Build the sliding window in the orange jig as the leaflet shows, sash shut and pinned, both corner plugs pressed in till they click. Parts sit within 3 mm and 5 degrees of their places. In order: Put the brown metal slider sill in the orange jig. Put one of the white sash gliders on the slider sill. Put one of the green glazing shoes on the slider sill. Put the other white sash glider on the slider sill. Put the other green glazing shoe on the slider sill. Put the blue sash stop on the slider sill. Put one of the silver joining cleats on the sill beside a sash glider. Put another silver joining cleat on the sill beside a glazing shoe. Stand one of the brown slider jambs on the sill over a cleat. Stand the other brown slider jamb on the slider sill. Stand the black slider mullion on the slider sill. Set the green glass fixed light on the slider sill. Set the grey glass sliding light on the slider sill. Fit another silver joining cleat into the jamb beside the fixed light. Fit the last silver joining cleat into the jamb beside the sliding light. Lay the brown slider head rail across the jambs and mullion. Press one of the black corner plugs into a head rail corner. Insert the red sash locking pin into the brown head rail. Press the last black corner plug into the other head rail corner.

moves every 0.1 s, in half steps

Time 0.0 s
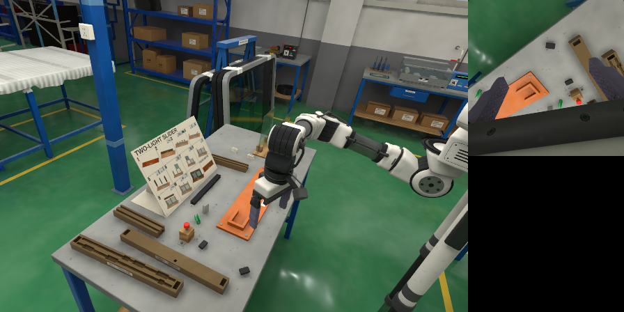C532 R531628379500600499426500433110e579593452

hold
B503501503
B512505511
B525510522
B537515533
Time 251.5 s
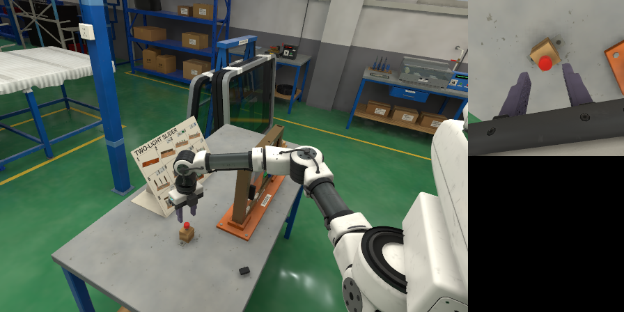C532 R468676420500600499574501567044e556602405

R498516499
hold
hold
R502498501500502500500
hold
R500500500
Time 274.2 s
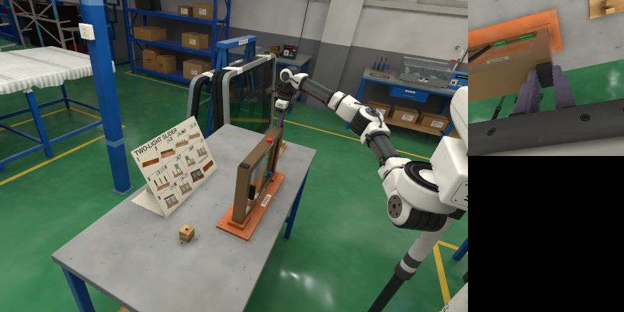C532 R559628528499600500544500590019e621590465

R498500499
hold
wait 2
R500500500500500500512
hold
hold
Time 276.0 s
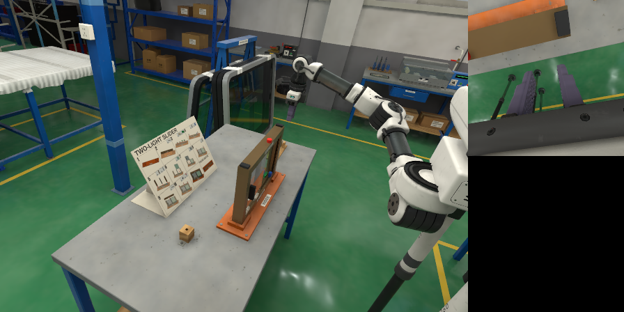C532 R567613512499600501544500590031e636583462

R522482459
R512490477
R504494489
hold
hold
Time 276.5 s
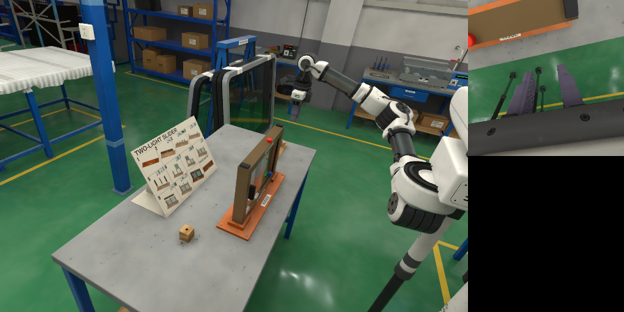C532 R569611508499600501544500590031e641582460

hold
hold
hold
hold
hold
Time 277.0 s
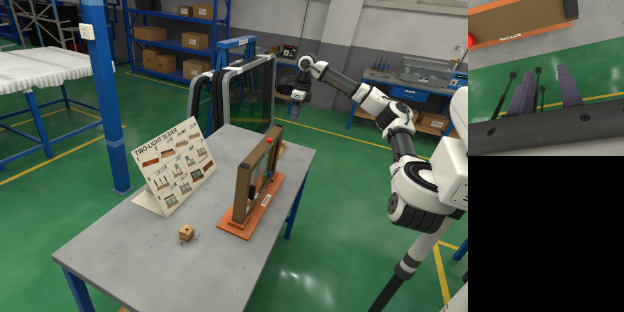C532 R569611508499600500544500590031e641582460

hold
hold
hold
hold
hold
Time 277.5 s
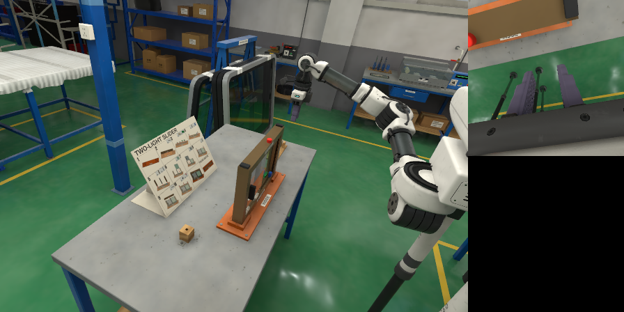C532 R569611508499600500544500590031e641582460

done
